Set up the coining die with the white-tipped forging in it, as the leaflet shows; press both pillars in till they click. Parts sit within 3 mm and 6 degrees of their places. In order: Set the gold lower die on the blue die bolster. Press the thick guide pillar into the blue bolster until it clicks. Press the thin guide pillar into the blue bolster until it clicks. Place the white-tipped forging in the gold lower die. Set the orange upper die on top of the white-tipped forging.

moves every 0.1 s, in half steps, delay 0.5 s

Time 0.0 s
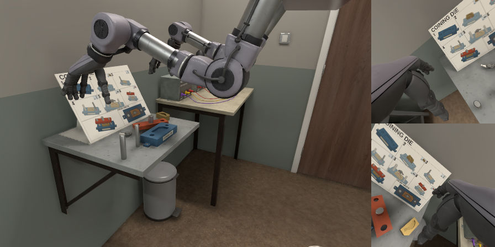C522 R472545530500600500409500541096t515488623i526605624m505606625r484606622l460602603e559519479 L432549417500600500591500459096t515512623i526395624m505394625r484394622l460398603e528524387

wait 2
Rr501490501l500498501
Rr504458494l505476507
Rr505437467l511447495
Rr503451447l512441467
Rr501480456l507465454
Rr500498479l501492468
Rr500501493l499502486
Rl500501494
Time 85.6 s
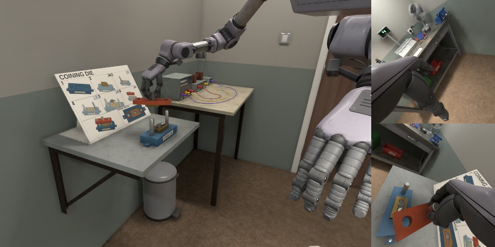C522 R468564490500600500413500450015t514533623i522562625m505564626r488543556l472540550e557505547 L553549318500600500581500559096t515512623i526395624m505394625r484394622l460398603e627524386

R506492481502560501500
R506494481502562501500
R505492480502560501500
R506492481500562500500
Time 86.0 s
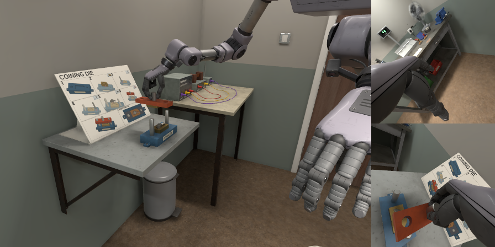C522 R470564487499600499400499493015t514533624i522562625m505563625r488543556l472540550e564517533 L554549318500600500581500559096t515512623i526395624m505394625r484394622l460398603e627524386

R507492479500560500500
R507494479502560501500
R508492477503560499500
R508494477503562499500
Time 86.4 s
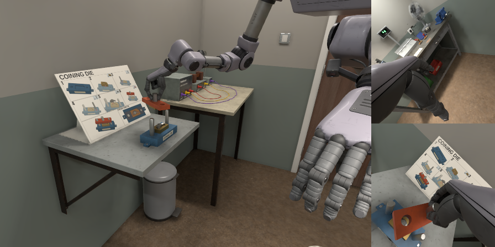C522 R472565483498600500407498536015t515533624i522562625m505563625r488543556l472540550e567525514 L554549318500600500581500559096t515512623i526395624m505394625r484394622l460398603e627524386

R508494477502560501500
R510500478502552501500
R506506481501536498500
R503510488501522498500
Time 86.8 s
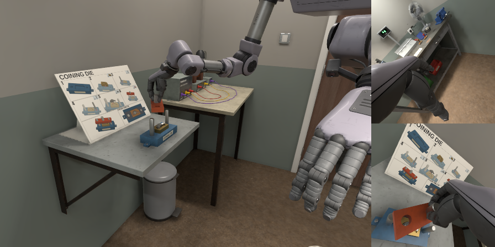C522 R474565479498600501431498572015t515533624i522562625m505563625r488543556l472540550e565527497 L554549318500600500581500559096t515512623i526395624m505394625r484394622l460398603e627524386

R500506496
hold
R497494501
hold
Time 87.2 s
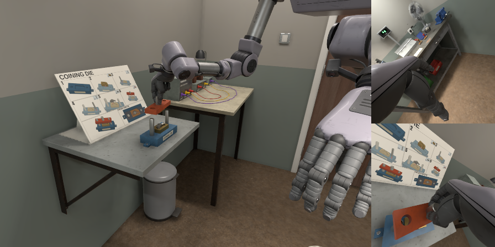C522 R476566475498600502459497591015t515533624i522562625m505563625r488543556l472540550e560525485 L553549318500600500581500559096t515512623i526395624m505394625r484394622l460398603e627524386

hold
hold
hold
hold
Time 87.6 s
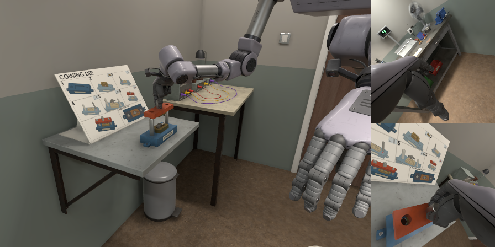C522 R476569474499600503465497594015t515533624i522562625m505563625r488543556l472540550e560525484 L554549318500600500581500559096t515512623i526395624m505394625r484394622l460398603e627524386

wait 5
R496494500501502498500
R496498500502504496500
R496500498
R496500498
R498500499
R497500501
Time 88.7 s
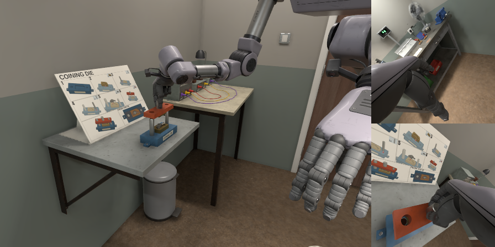C522 R476569474500600503465497594015t515533624i522562625m505563625r488543556l472540550e559525484 L554549318500600500581500559096t515512623i526395624m505394625r484394622l460398603e627524386

R497500501
R497498501
hold
hold
